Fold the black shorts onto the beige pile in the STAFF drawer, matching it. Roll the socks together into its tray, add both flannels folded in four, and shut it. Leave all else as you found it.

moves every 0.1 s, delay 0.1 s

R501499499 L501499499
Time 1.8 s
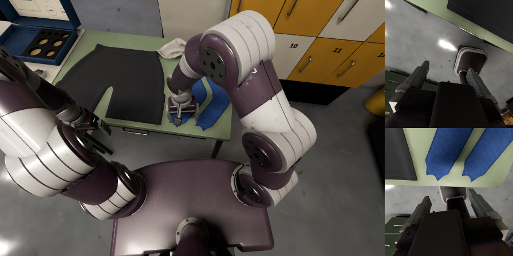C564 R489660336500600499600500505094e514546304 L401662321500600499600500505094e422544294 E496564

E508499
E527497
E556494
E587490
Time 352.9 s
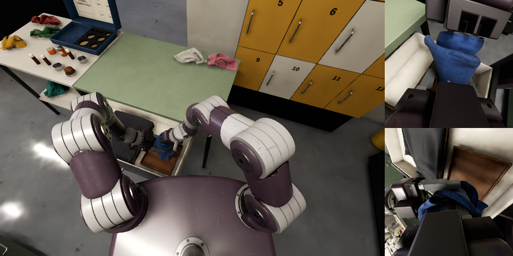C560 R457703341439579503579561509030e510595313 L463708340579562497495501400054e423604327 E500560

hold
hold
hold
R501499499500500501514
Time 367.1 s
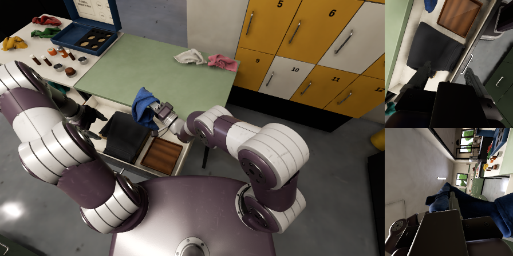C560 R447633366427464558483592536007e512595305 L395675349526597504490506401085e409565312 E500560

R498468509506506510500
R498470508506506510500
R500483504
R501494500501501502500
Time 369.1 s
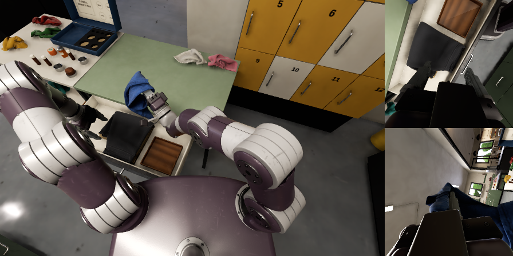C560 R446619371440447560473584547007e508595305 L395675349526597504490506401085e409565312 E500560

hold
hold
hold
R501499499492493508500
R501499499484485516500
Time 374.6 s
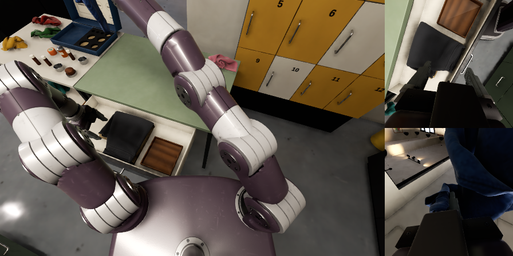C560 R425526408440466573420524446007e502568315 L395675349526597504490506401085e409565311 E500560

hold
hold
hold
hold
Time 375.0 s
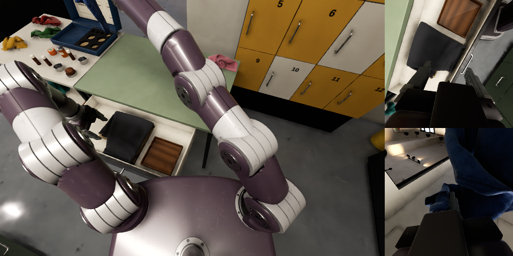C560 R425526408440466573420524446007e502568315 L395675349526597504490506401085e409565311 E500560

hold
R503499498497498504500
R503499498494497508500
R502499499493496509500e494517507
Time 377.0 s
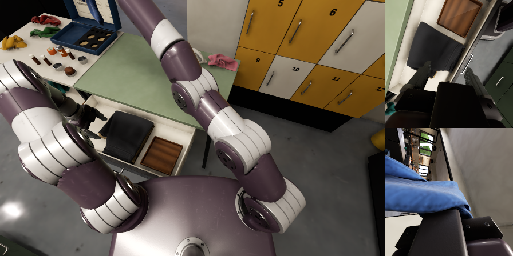C560 R425525408441466573487415449007e500576318 L395674349526597504490506401085e410565311 E500560

hold
hold
hold
hold
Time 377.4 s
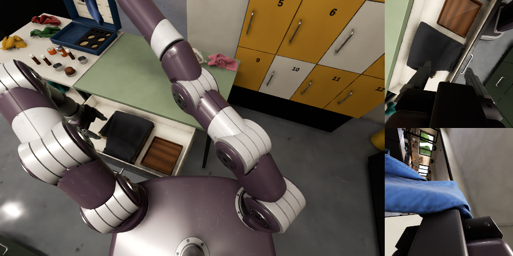C560 R425525408441466573486415449007e500576318 L395674349526597504490506401085e410565311 E500560

hold
hold
hold
hold
hold
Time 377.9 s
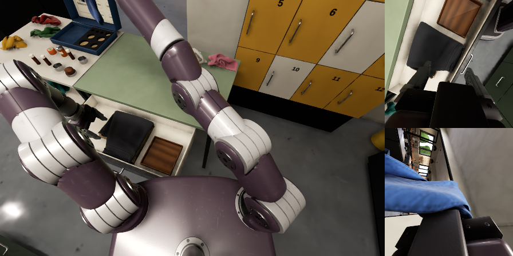C560 R425525408441466573486415449007e500576318 L395674349526597504490506401085e410565311 E500560

hold
hold
R502499498492495510500
R502499498484490520500
R502500498481489523500
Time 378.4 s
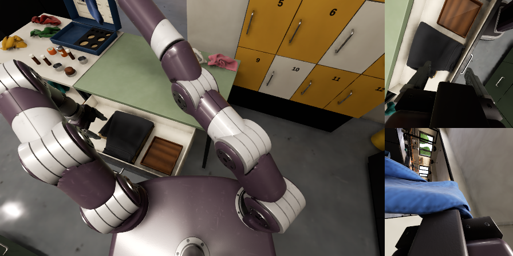C560 R425525408441466573493412453007e500576318 L395674349526597504490506401085e410565311 E500560

R503500498481489523500
R503499497481489523500
R502498497481489523500
R502498497481489523500
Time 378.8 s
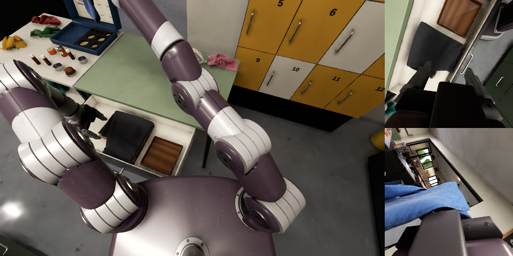C560 R426525408441466573532407482007e500576318 L395674349526597504490506401085e410565311 E500560

R502499498481489523500
R502499498482489522500
R502500498482489522500
R503500498481489523500
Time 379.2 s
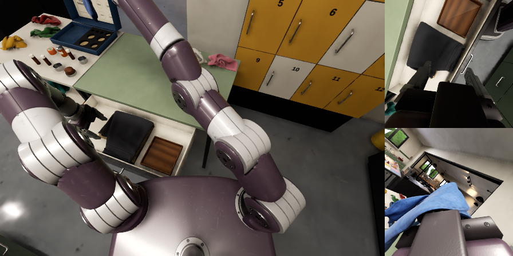C560 R425525408440466573563424515007e500576318 L395674349526597504490506401085e410565311 E500560

R503499497482490521500
R502499497489494513500
hold
R502499498
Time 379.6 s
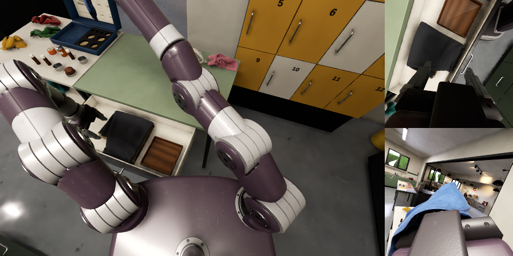C560 R425525408441466573577451540007e500576318 L395674349526597504490506401085e410565311 E500560

hold
hold
hold
hold
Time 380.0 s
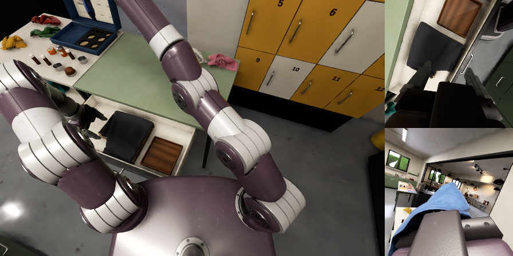C560 R425525408441466573577451540007e500576318 L395674349526597504490506401085e410565311 E500560

hold
R501502498
R497513500500498500500
R491532503501496500500
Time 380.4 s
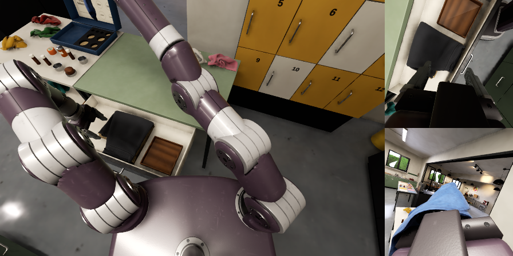C560 R425525408441466573577451540007e499577318 L395674349526597504490506401085e410565311 E500560

R486553504501494499500e500519503
R483572503501492499500
R486585497501491499500
R493593490501491500500e505531497 Le499500501
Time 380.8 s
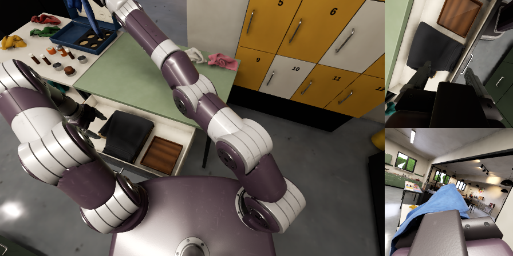C560 R419547410434466567573450546007e500584319 L395673349526597504490506401085e410564311 E500560

R501595483500491501500
R508590477499492502500
R513577475499493503500
R515561476499495503500
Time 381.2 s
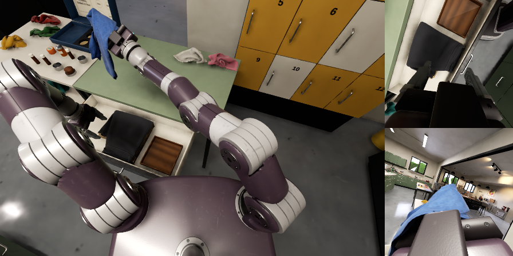C560 R418588404427465559567451555007e503597316 L395673348526597504490506401085e410564311 E500560

R512541481500496502500
R507521488
R503507495
hold
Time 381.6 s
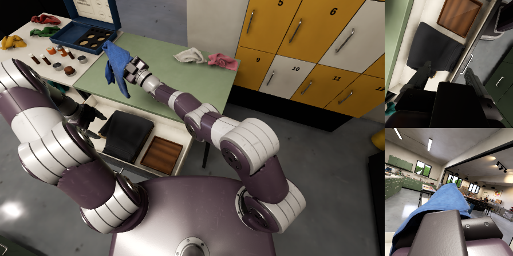C560 R423608396425464555566453559007e506603314 L395673349526597504490506401085e410564311 E500560

hold
hold
hold
hold
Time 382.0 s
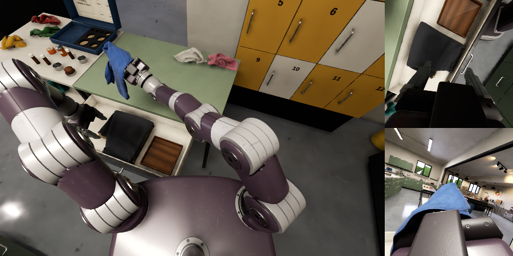C560 R423608396425463554565453559007e506604314 L395673349526597504490506401085e410564311 E500560

R501497499
hold
R501498499
hold
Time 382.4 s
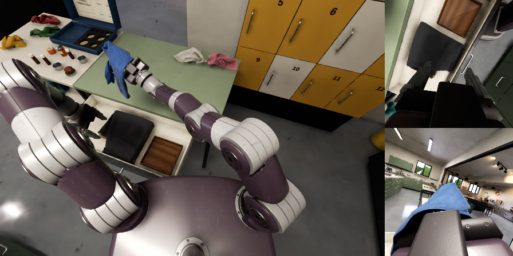C560 R423608396425463554565453559007e506604314 L395673349526597504490506401085e410564311 E500560

hold
hold
hold
hold
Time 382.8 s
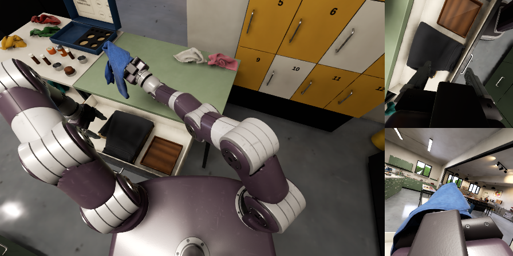C560 R423608396425463554565453559007e506604314 L395673349526597504490506401085e410564311 E500560

hold
hold
hold
hold
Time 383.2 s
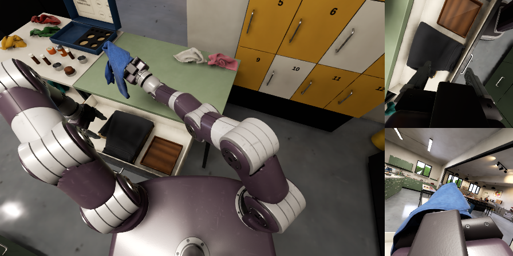C560 R423608396425463554565453559007e506604314 L395673349526597504490506401085e410564311 E500560

hold
hold
hold
L501480504503502506500
L502462508505504513503
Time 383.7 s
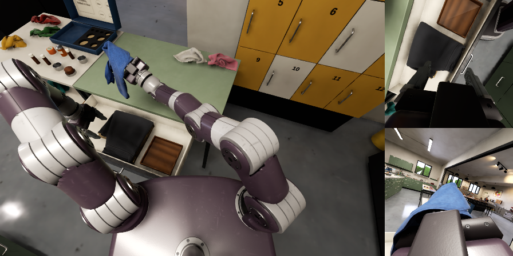C560 R423608396424463554565453559007e506604314 L395672349525597504490507401085e410564311 E500560

L504455509506505515500
L503455510506506514500
L501456511505506514500
L501456511505505514500
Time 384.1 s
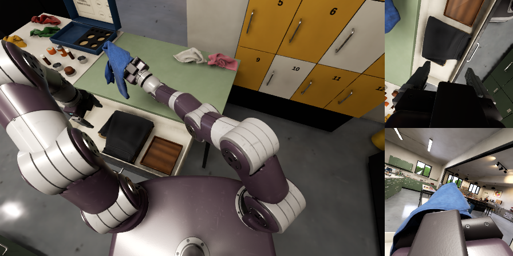C560 R423608396425463554566453559007e506604314 L395652354503599513479513403088e421550304 E500560

L501456511506505515500
L502455510506505515504
L502454510505505514500
L502455510505505514503
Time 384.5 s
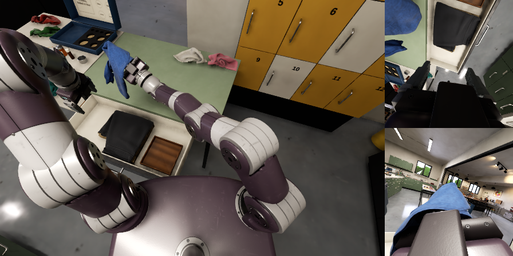C560 R423608396425463554565453559007e506604314 L395633359482596522468516407092e432540295 E500560

L502455511506505515500
L502455511506505515500
L502455511506505514500
L504456511505505514500
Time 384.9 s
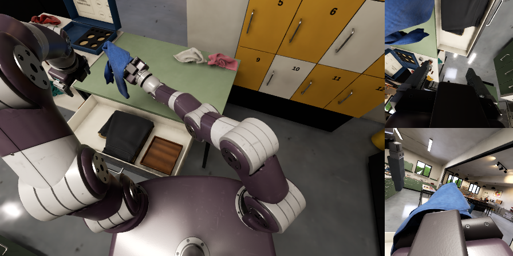C560 R422608396425463554565453559007e506604314 L395613365464587533457516411092e440535287 E500560

L513468515503504512500
L522482520502503509500
L525488523501503508500
L526488523500503508500
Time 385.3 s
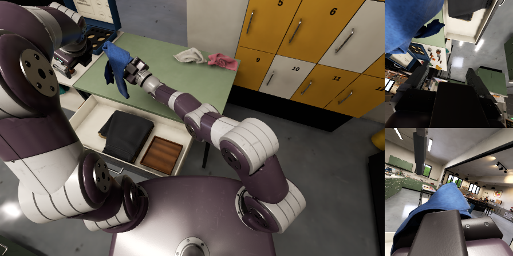C560 R422608397425463554566453559007e506604314 L402601373452578539449512415092e445534285 E500560

L527488521501502507500
L526488521501502507500
L526488521501503508500
L526488521501503508500
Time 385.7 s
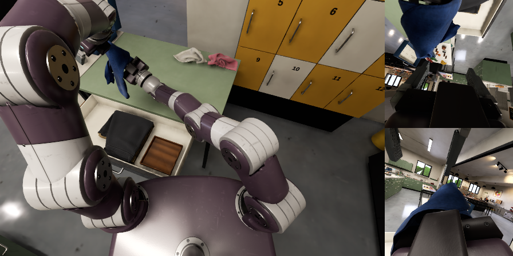C560 R422608396425463554565453559007e506604314 L413596383444572541445506416092e448535291 E500560

L527487522500503508500
L525488520500503507500
L515493512501502504500
L505497503
